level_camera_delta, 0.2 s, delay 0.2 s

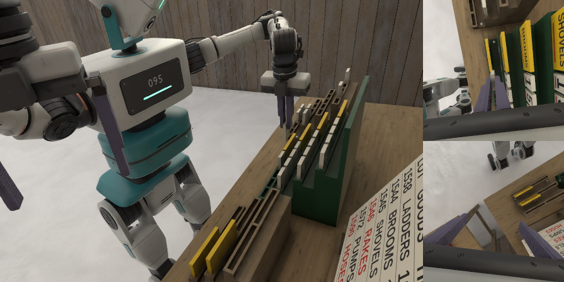R -217 211 288, 0 100 0, 94 0 33, 128. L 181 434 772, 6 99 10, 85 0 -52, 9. Base. Camera 612, -7 52 85, 99 13 0

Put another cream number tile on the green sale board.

R500500500500500500500 L457552448499500500491
